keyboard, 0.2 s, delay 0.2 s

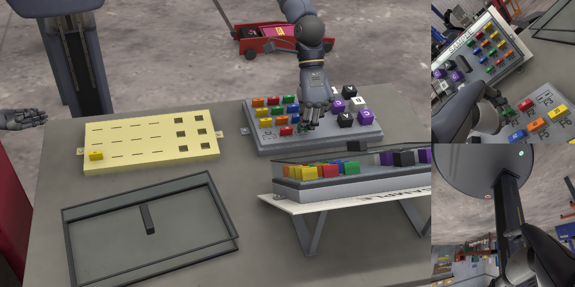R -601 983 1119, 95 -20 24, 2 80 61, 96, tips 15 -12 123, 21 106 124, 4 106 125, -13 107 122, -28 104 102. L 224 731 814, -1 100 -4, -16 4 99, 4, tips 15 -37 124, 23 -56 125, 6 -56 125, -10 -43 56, -22 -42 51. Base. Camera 1666, 0 70 71, 100 0 0

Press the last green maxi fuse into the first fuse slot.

L> f10 x4
